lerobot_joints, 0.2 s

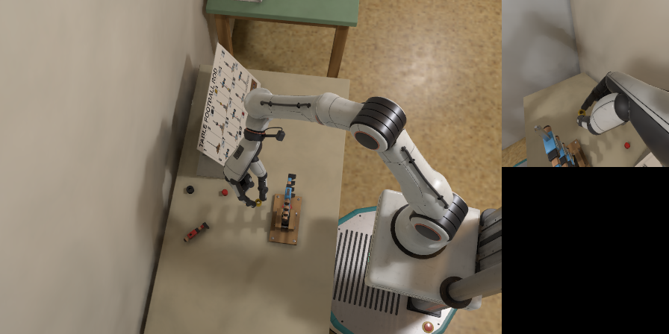R joints 21 36 97 -102 -90 126, 554 19 302, -46 44 -77, 69 73 1, 4, tips 21 49 176, 22 85 178, 9 63 90, -15 60 80, -31 59 73. Torso joints 589. Base. Camera 404 454 1759, 12 -34 -93, -97 -25 -4
{"j1.pos": 20.9, "j2.pos": 36.1, "j3.pos": 96.9, "j4.pos": -101.9, "j5.pos": -90.5, "j6.pos": 125.9, "grip.pos": 3, "thumb_x.pos": 20.8, "thumb_y.pos": 49.2, "thumb_z.pos": 176.5, "index_x.pos": 22.2, "index_y.pos": 84.6, "index_z.pos": 177.7, "middle_x.pos": 9.5, "middle_y.pos": 63.5, "middle_z.pos": 89.8, "ring_x.pos": -14.6, "ring_y.pos": 60.1, "ring_z.pos": 79.9, "little_x.pos": -31.0, "little_y.pos": 59.2, "little_z.pos": 72.7, "t1.pos": 589.0, "forward.pos": 0.0, "left.pos": 0.0, "turn_left.pos": 0.0}

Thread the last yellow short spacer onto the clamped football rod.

{"j1.pos": 26.1, "j2.pos": 28.0, "j3.pos": 103.5, "j4.pos": -99.9, "j5.pos": -85.7, "j6.pos": 129.0, "grip.pos": 0, "thumb_x.pos": 22.7, "thumb_y.pos": 66.8, "thumb_z.pos": 170.9, "index_x.pos": 24.6, "index_y.pos": 68.9, "index_z.pos": 172.2, "middle_x.pos": 9.4, "middle_y.pos": 62.9, "middle_z.pos": 90.3, "ring_x.pos": -14.9, "ring_y.pos": 60.6, "ring_z.pos": 79.6, "little_x.pos": -30.2, "little_y.pos": 58.9, "little_z.pos": 73.1, "t1.pos": 589.0, "forward.pos": 0.0, "left.pos": 0.2, "turn_left.pos": 0.0}
